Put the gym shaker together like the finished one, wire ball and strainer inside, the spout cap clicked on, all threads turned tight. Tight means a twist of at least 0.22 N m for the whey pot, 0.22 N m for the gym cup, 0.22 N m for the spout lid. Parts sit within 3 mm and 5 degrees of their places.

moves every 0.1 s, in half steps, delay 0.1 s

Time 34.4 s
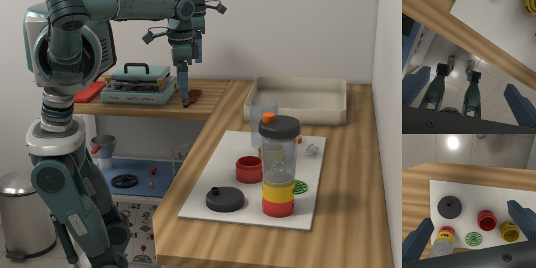C522 R483621637500600500490500599110e424556592 L492619715500600499510499400110e464568786

hold
B500500497
B502500490
B504499479
B505499468
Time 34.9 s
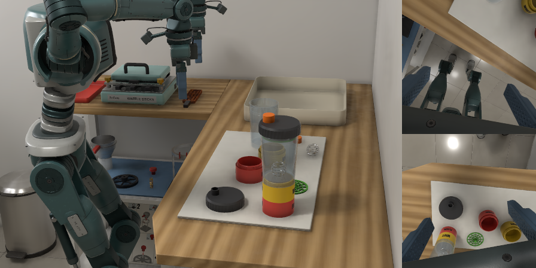C522 R482621635500600500491500600110e423556591 L493619713501600499508499400110e465568785

B507499457
B508498448
B510498440
B511497433
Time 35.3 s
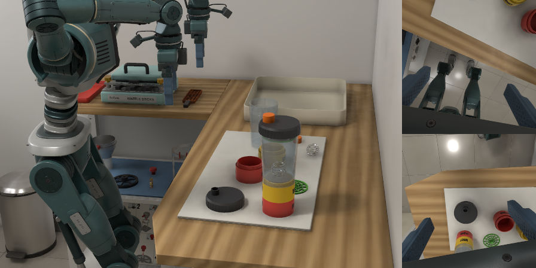C522 R475621623500600500504500600110e412556588 L495619699500600499495499400110e476568775

B512497426
B513497422
B513497419
B513497417
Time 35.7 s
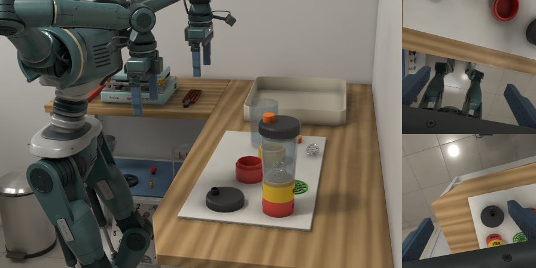C522 R459621606500600500526500597110e391556584 L496619675500600499474499403110e492568755

B513497416
B513497417
B513497420
B513497424
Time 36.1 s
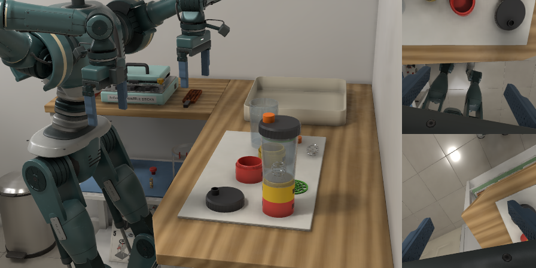C522 R438621591500600500548500588110e366556586 L490619650500600499451499413110e506568728

B512497429
B510497436
B509498444
B508499453
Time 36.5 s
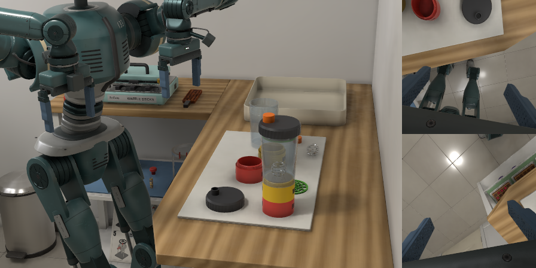C522 R418621582500600500564499576110e346556593 L481620630500600499435499424110e512568702

B506499462
B504499473
B503499484
hold
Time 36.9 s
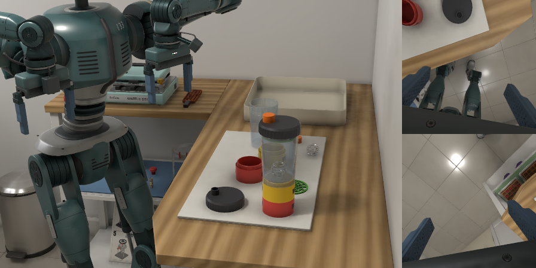C522 R407621580500600500572500570110e336556598 L475619621500600499428499431110e513568687

hold
hold
hold
hold
